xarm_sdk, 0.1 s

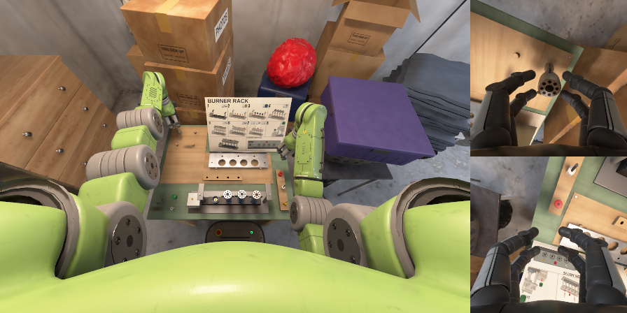R 455 -247 149, 0 0 -100, -35 94 0, 30, tips 18 -23 147, 18 23 146, -18 23 146, -18 -23 147. L 681 340 105, 0 0 -100, 94 33 0, 42, tips 18 29 146, 18 -29 146, -18 -29 147, -18 29 147. Base. Head 0 62. Camera 99 0 793, 47 0 -88, 0 -100 0
right.set_servo_cartesian([455.4, -247.1, 149.3, 179.9, 0.1, -159.6])
right.set_gripper_position(205)
right.move_thumb(18.4, -22.9, 146.8)
right.move_index(18.4, 23.5, 146.3)
right.move_middle(-18.4, 23.1, 146.3)
right.move_ring(-18.4, -22.9, 146.9)
left.set_servo_cartesian([681.3, 339.8, 104.5, -180.0, 0.1, 109.5])
left.set_gripper_position(280)
left.move_thumb(18.1, 29.0, 146.4)
left.move_index(18.4, -28.6, 146.4)
left.move_middle(-18.4, -28.8, 146.8)
left.move_ring(-18.4, 29.0, 146.7)
base.move(0.0, 0.0, 0.0)
head.move(-0.1, 62.0)

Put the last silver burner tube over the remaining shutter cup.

right.set_servo_cartesian([455.4, -247.1, 149.2, 179.9, 0.1, -159.6])
right.set_gripper_position(202)
right.move_index(18.4, 23.3, 146.3)
right.move_middle(-18.4, 23.6, 146.3)
right.move_ring(-18.4, -22.8, 146.9)
left.set_servo_cartesian([682.2, 340.6, 105.0, -179.9, 0.1, 109.5])
left.set_gripper_position(190)
left.move_thumb(18.1, 20.5, 146.4)
left.move_index(18.4, -20.1, 146.4)
left.move_middle(-18.4, -19.3, 146.8)
left.move_ring(-18.4, 20.0, 146.8)
base.move(0.0, -0.1, 0.0)
